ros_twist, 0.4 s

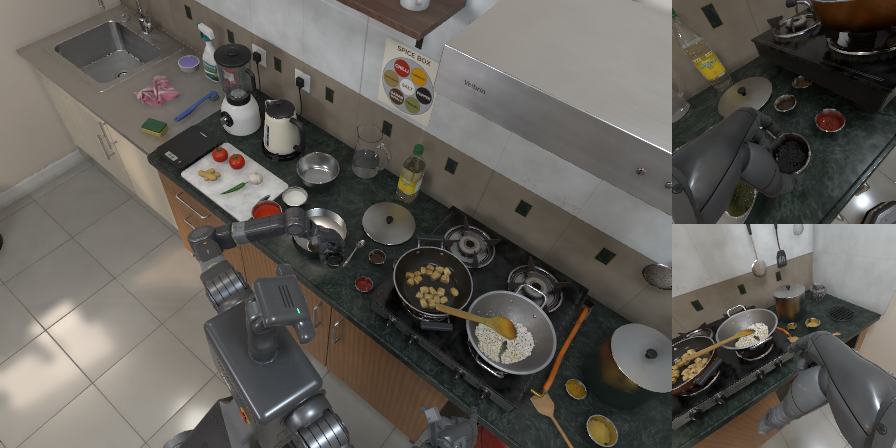R 299 -342 354, 40 58 -71, 82 -57 0, 72, tips 15 -12 123, 15 105 124, 6 44 75, -10 40 66, -22 39 60. L 421 281 98, -3 -35 -94, -100 9 0, 34, tips 15 -13 125, 15 -81 125, 6 -44 64, -10 -41 57, -22 -41 52. Base. Camera -150 -412 1499, 38 46 -80, 81 -58 5

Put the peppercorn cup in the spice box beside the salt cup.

right_twist: {linear: {x: 0.000, y: 0.000, z: 0.000}, angular: {x: 0.00, y: 0.00, z: 0.00}}
right_gripper: {position: 0.072}
right_thumb: {thumb_x: 0.000, thumb_y: 0.000, thumb_z: 0.000}
right_index: {index_x: 0.000, index_y: 0.000, index_z: 0.000}
right_middle: {middle_x: 0.000, middle_y: 0.000, middle_z: 0.000}
right_ring: {ring_x: 0.000, ring_y: 0.000, ring_z: 0.000}
right_little: {little_x: 0.000, little_y: 0.000, little_z: 0.000}
left_twist: {linear: {x: 0.065, y: 0.101, z: 0.012}, angular: {x: -0.01, y: 0.00, z: 0.70}}
left_gripper: {position: 0.019}
left_thumb: {thumb_x: 0.000, thumb_y: 0.000, thumb_z: 0.000}
left_index: {index_x: 0.000, index_y: 0.000, index_z: 0.000}
left_middle: {middle_x: 0.000, middle_y: 0.000, middle_z: 0.000}
left_ring: {ring_x: 0.000, ring_y: 0.000, ring_z: 0.000}
left_little: {little_x: 0.000, little_y: 0.000, little_z: 0.000}
cmd_vel: {linear: {x: 0.000, y: 0.000}, angular: {z: 0.000}}
